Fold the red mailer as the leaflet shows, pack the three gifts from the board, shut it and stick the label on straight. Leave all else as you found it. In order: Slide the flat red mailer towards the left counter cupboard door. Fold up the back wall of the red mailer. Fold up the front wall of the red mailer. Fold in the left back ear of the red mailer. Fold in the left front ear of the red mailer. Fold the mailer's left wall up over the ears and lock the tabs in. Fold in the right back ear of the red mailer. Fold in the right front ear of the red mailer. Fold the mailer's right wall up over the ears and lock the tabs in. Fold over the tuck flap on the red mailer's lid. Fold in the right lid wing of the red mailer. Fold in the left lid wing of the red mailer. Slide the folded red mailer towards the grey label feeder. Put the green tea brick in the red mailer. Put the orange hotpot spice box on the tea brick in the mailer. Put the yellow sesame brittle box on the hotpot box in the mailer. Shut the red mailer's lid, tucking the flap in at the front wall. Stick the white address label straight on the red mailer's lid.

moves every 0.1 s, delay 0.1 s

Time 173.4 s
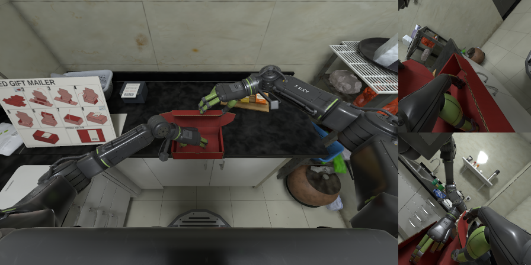C555 R510604346445583495421446473074t515503625i524593625m506591626r491540566l479539559e598573298 L491652336503597525400502501090t515506624i523400626m507402625r490460566l479461559e407605282 E500555

R499502500501499499500t500507501i500494501m500496500r499500498l500501499
Rr500500497l501500497 Lr500500497l501500497
R498502500502499498500t500504500i500494500r500500497l501500497 Lt501490501i501504500m500499500r500500497l501499498
R498504499506498494500t499501500i500495500r500500497l501500498 Lt502493501i502503500m500497500r500500497l501499498
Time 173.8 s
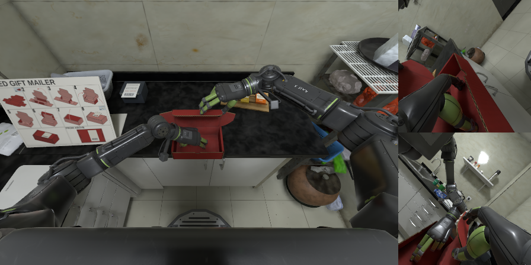C555 R510605346445584495420446472070t517505625i524592625m506588626r490540563l479539557e597573298 L491652335503597525400503501085t513504625i522401626m507407625r490460562l479461555e407605282 E500555

R498507497512497490500t498500500i500496500m500501500l500501498 Lt502495501r500500497l500499498
R498509496514497488500t498499500r500501498 Lt503498501i501502500m500497500r500499498
R500509496514499487500t498499500r500501500l500501500 Li501501500r500499500l500500501
R502509497513505489500r500500501l500500502 Lt503499500r500499502
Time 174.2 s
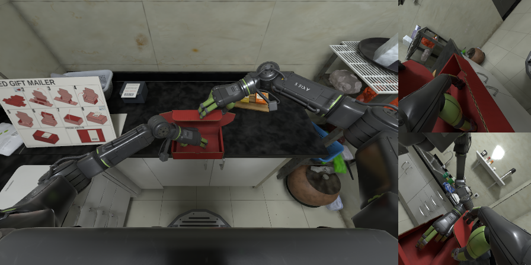C555 R510607345459591509415465461071t517504625i524593625m506588626r490541561l479540555e600568298 L492652335503597525400503501086t512504625i522402625m507403625r490459559l479460554e407605282 E500555

R503508497511512492500i500498501m500502500r500500502 Lm500499500l500501502
R504507496510516494500t499498499i500500501m500502500r500499505l500499504 Lt503500500r499500502l500501502
R505506497509517494500i500501500m500501500r500499503 Lr499500502
R504507498509517494500r500500502 Ll500500502
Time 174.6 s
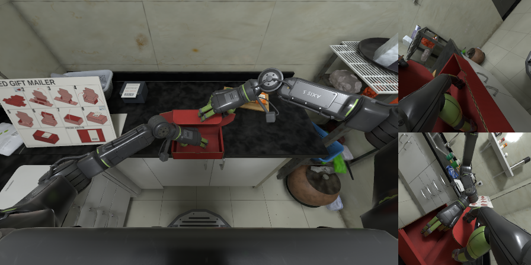C555 R512610345472591530406479475076t515502624i524593626m506595625r490540565l479539559e607563294 L492652336503597525400503501087t512504624i522402625m507403625r490459562l479461556e407605282 E500555

R503507500510516494500 Li502500500m500499500r500500502
R501508503510515492500i500499500m500494501
R500509507510515491500m500492501e496491505
R498508509509514490500m501491501e492506507
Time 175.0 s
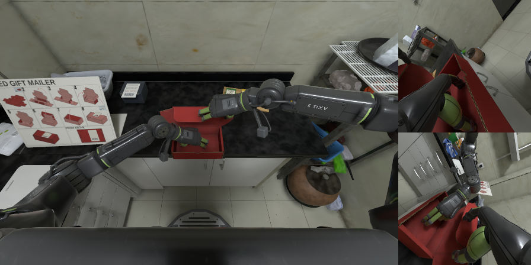C555 R513611347489587549401491494076t515502624i524592625m506595625r490540566l479539559e608557293 L492652336503597525400503501087t512504624i522402625m507402625r490459564l478461558e407605282 E500555

R498508509509514490500m501492500e490518507
R498506510509515491500e486528507 Ll501500501
R498506510508516492500e483539505 Lt503500500
R499504507505511494500e488531502
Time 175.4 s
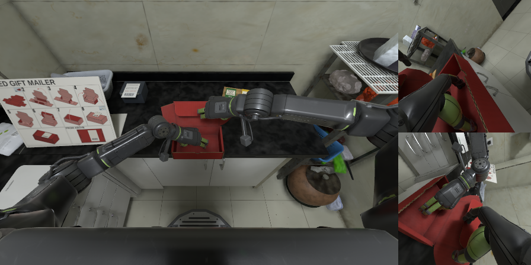C555 R513614351511580559401504514074t515502624i524592625m507590625r490540566l479539559e603568296 L492652336503597525400503501087t512504624i522401625m507402625r490459564l479461558e407605282 E500555

Rm500498501e495514500
hold
Rm499499501
hold
Rm499500500
R500501500499500500500
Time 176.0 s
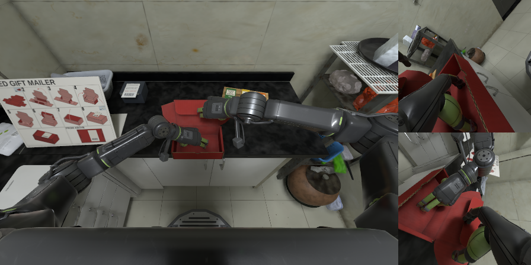C555 R513614351515578560402506518073t515502624i524592625m506590625r490540566l479539559e602571296 L492652336503597525400503501087t512504624i522401625m507402625r490459564l479461559e407605282 E500555

R501499497496495503500m500501500e506503494
R502496493493490507500
R502495491491487509500m500502501
R501493491490486510500m500503501
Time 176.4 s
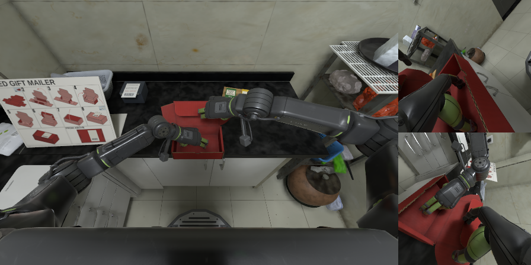C555 R514613349502584554400499505073t515502624i524592625m506589625r490540566l479539559e606570293 L491652336503597525400503501088t512504624i522402625m507402625r490459564l479461559e407605282 E500555

R500493492490485510500
R501492494490485509500m500503500
R500489496490485508500m500503500
R499486498490485507500
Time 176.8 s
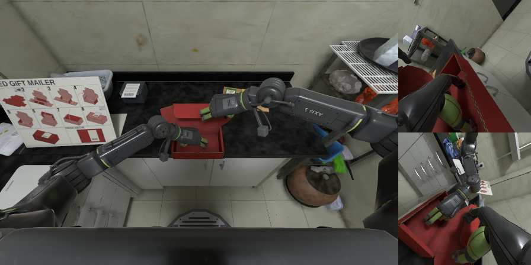C555 R514610345480590539402485485075t515502624i524592625m506592626r490540566l479539559e608568291 L491652335503597525400503501088t512504624i522402625m507402625r490459564l479461559e407605282 E500555

R499484500491484506500
R499482502491484506500
R498480503491484505500
R498481503491484505500m500499499
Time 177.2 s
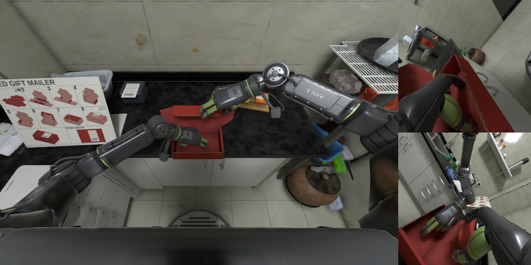C555 R513603345465592520410474465075t515502624i524592625m506593626r490540566l479539559e604569295 L491652335503597525400503501088t512504624i522402625m507402625r490459564l479461559e407605282 E500555

R498487502494490503500
R499495501498496501500
hold
hold
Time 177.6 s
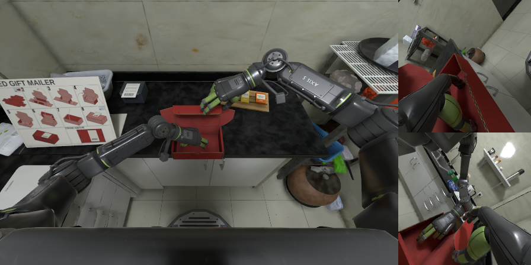C555 R513599345461591512415469458075t515502624i524592625m506592625r490540566l479539559e600569298 L492652335503597525400503501088t512504624i522402625m507402625r490459564l479461559e407605282 E500555

hold
hold
R507495504495506500500t500512500i500489500m500489500
R516491509489512500500t500513500i500488500m500488500
R520489511487514500500t500513500i500489500m500488500
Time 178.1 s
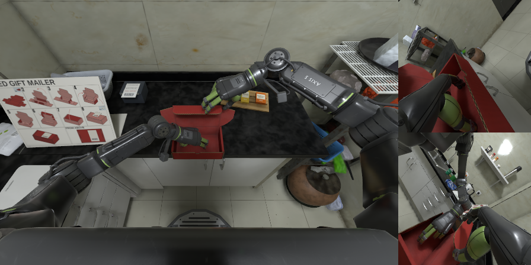C555 R516598347462592508412466468057t515511624i524583626m506583625r490540566l479539559e602568297 L492652335503597525400503501088t512504624i522401625m507402625r490459564l479461559e407605282 E500555

R519490510488513500500t500501500i500500499m501500500
R519490511488513500500t501510499i500495499m500495499r500500499l500500499
R520490511488514500500t500502500i500495500m500495500r499500500l501500500
R519491511488514501500t500503500m500496500r500500501
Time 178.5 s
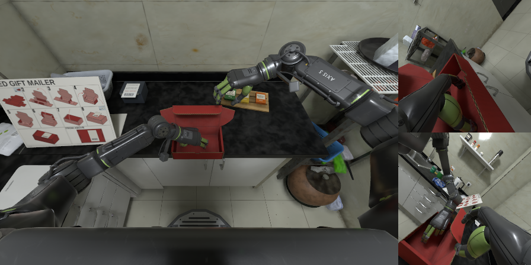C555 R525594351462592499408462493042t515519624i524576625m506577625r490540565l479539559e605565294 L491652335503597525400503501088t512504624i522402625m507402625r490459564l479461559e407605282 E500555

R519493511488514501500t500503500i500499500r500500501
R517497512487513500500t501520496i499492499m500492498r500500498l500500498
R515501513488513500500t500499500i500500501m500500501r499500500l499500500
R512506514488513500500t501510498i500493499m500493499r500500499l500500499
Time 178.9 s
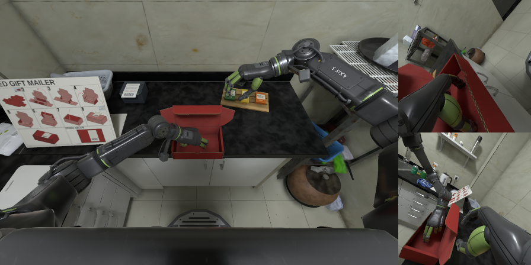C555 R532592356460591489409462519027t516529623i523571625m506572624r490540565l479539558e607564293 L491652335503597525400503501088t512504624i522402625m507402625r490459564l479461559e407605282 E500555

R511510515488513500500t499490502i501503500m500502501r500500501l500500501
R509514516488513500500
R507518516488514500500i500504501
R506519516488514500500
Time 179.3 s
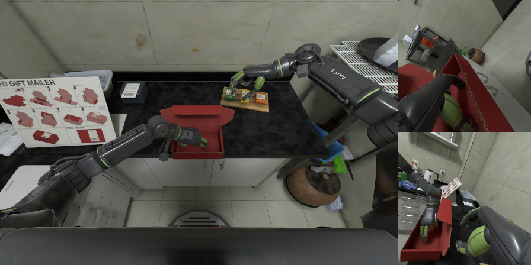C555 R537598363456588481416468544038t515521624i524574625m506573625r490540566l478539559e606565294 L491652335503597525400503501088t512504624i522402625m507402625r490459564l479461559e407605282 E500555

R505520515488513500500
R504521513488513500500
R503522511488514500500
R501523509488514500500
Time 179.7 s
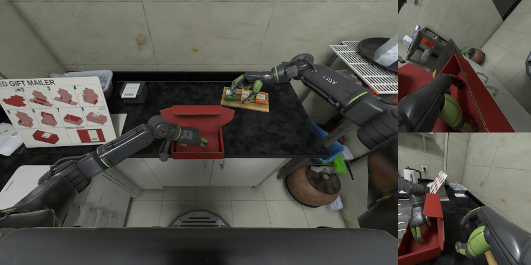C555 R539608368451583474428478565039t515520625i524574626m506573625r490540566l478539559e603568295 L491652335503597525400503501088t512504624i522402625m507402625r490459564l479461559e407605282 E500555

R500523507488513500500
R499524505488513500500
R498524504488513500500
R498525504488514500500
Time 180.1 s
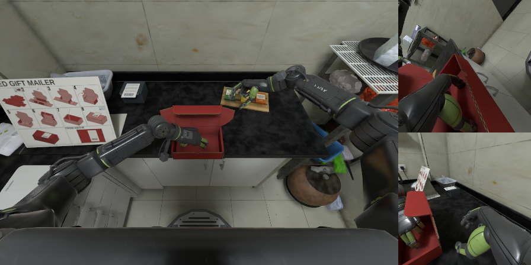C555 R539618371445578470442491581039t515520625i524574626m506573625r490540566l478539559e601571296 L491652335503597525400503501088t512504624i522402625m507402625r490459564l479461559e407605282 E500555

R498523503489513500500
R499514501493508500500
R499504500
hold
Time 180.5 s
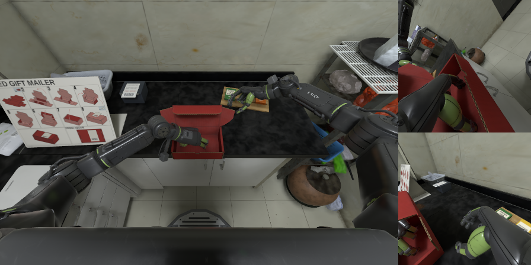C555 R538625372441574468453500588039t515520625i524574626m506573625r490540566l478539559e600573296 L491652335503597525400503501088t512504624i522402625m507402625r490459564l479461559e407605282 E500555

hold
hold
hold
R499498500
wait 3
R489502497
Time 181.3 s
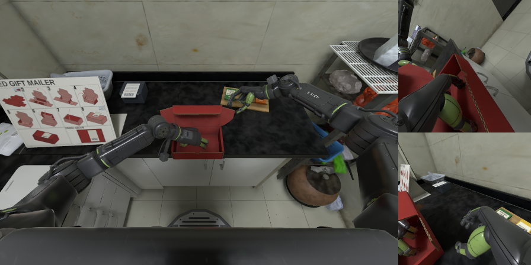C555 R538625372441574468453500588039t515520625i524574626m506573625r490540566l478539559e600573296 L491652335503597525400503501088t512504624i522402625m507402625r490459564l479461559e407605282 E500555

R479505495
R468508494
R466509493
R480506486500501500500
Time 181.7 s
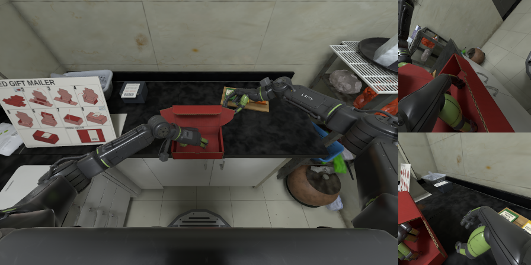C555 R528627370441574468453500588039t515520625i524574626m506573625r490540566l478539559e598574297 L491652335503597525400503501088t512504624i522402625m507402625r490459564l479461559e407605282 E500555

R499501479500502501500
R508499476499504502500
R505500475498506503500
R500500476498511504500e521479487
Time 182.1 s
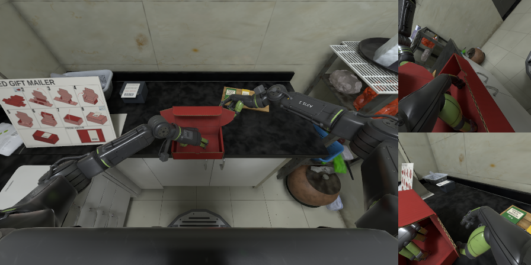C555 R527628361438573471457500590037t514521624i524574626m506573625r490540566l478539559e606573290 L491652335503597525400503501088t512504624i522402625m507402625r490459564l479461559e407605282 E500555

R496500476498515504500t501497500e518465493
R492498478498518504500t503495501e511461499
R488496482498518504500t504493501
R486492490498514504500t505492501
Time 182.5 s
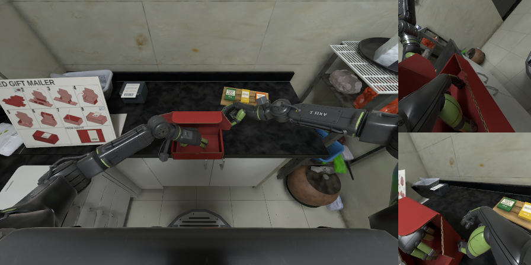C555 R525627353429569485478499598034t512524624i524574626m506573625r490540566l478539559e612558289 L491652335503597525400503501088t512505624i523402625m507402625r490459564l479461559e406605282 E500555

R482489498498509504500t505493501
R480487505499505503500t505495501
R480487507500503501500
R487492505500501500500t504500500
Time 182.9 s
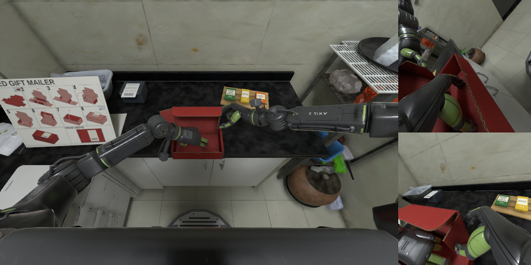C555 R518622353424564493490500600043t515515625i524574626m506573625r490540566l478539559e608553293 L491652335503597525400503501088t512504624i523402625m507402625r490459564l479461559e406605282 E500555

Rt503502500
Rt502504500
Rt501504500
R499499501t500502500i500499500
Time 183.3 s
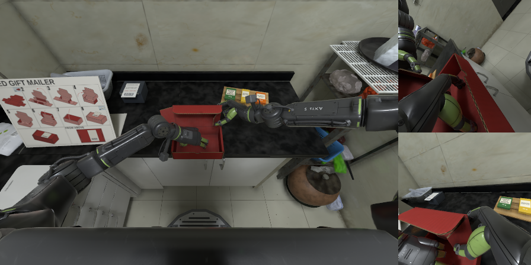C555 R516621354424565493491500600042t517516625i524574626m506573625r490540566l478539559e607552294 L491652335503597525400503501088t512504624i523402625m507402625r490459564l479461559e407605282 E500555

R498499502t499507499i500496500m500497500
R496498502t499508498i500496499m500497499r500500498l501500498e499502501
R495498503t500509498i500496499m500496499r500500497 Le500500498
R496499503t500507499i500497499m500497499r500500497l501500497
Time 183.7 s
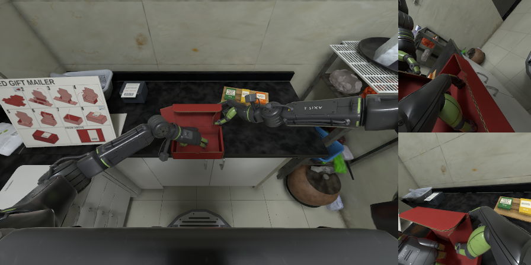C555 R515620354424564493491500600034t515521624i524570625m506571625r490540565l479539558e607552295 L492651335503597525400503501088t512504624i522402625m507402625r490459564l479461559e406604282 E500555

R496498503i500497500r500501498
R496499502r500501498l500501498
R495498503t501505500i500498500m500498500
R495498503i500498500
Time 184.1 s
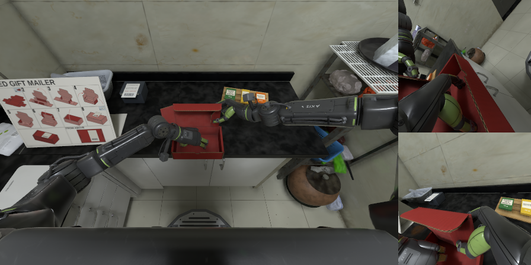C555 R514621356424565493491500600029t514524624i524567625m506568624r490541562l479540556e605552296 L491652335503597525400503501088t512504624i522402625m507402625r490459564l479461559e406604282 E500555

R496498502t501505500i500498500m500498501e500502500
Rt501505499i500497500m500498500r500500499
R499500501t501505499m500497500
R498499501t501506499i500497500m500497500
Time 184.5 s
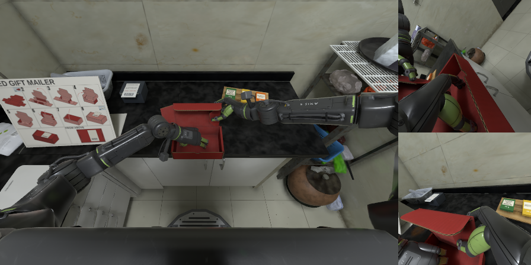C555 R513620356424565493491500600023t514527624i524565625m506566624r490541561l479540555e605553296 L491652335503597525400503501088t512504624i522402625m507402625r490459564l479461559e406604282 E500555

R498500501t501507499i499496500m500497500r500501499l500500499
R498500501i499496499m500497499r500501498l500501498
Rt501507499i499496499m500497499r500501497
R498499501i500496499m500497500l500501498
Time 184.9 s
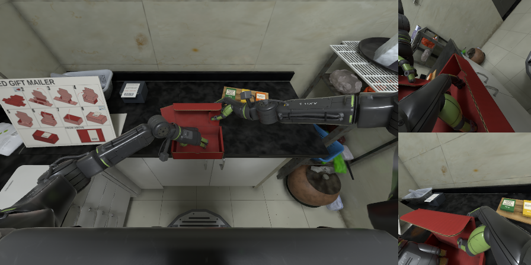C555 R512620357424565493491500600016t515530624i523562625m506562624r490542559l478541554e605553297 L491652335503597525400503501088t512504624i522402625m507402625r490459564l479461559e406604282 E500555

Rr499501498l500501498
Rt501505499i500496500m500498500r499501498
Rt501506499m500498500l500500499
hold
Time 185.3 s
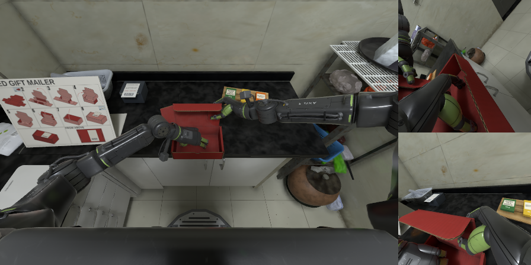C555 R512620357424565493491500600011t515533623i523559625m506559624r490543557l478542552e604553297 L491652335503597525400503501088t512504624i522402625m507402625r490459564l479461559e406604282 E500555

Rt500506499i500496499m500498500
Ri500496499m500498500
Rt500505499i500496499m500498500
R500500499t500509497i499495498m500496498
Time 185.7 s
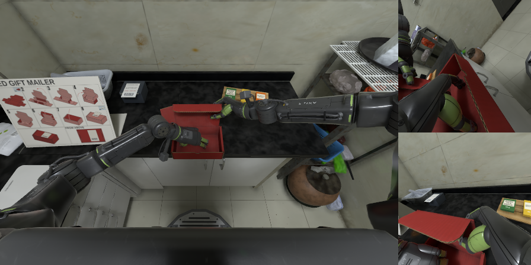C555 R512620357424565493491500600006t515535623i524557625m506556624r490543556l478542551e604553297 L491652335503597525400503501088t512504624i522402625m507402625r490459564l479461559e406604282 E500555

R501500498t501514495i499493498m500494498
Rt500508498i499496499m500497499e503505497
R502499498t500499500i500499500m500501500
R502500497t500497500i500502500m500503500
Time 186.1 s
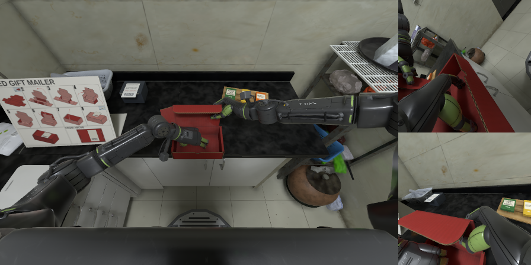C555 R512620356424565493491500600005t515536623i524557625m507555624r490543556l478542551e606554296 L492652335503597525400503501088t512504624i522401625m507402625r490459564l479461559e407604282 E500555

R502500497i500502500
R502499498
R502499498t500499500i500502500m500502500
R501500498t500495500i500507499m500508500r500499502l500499502
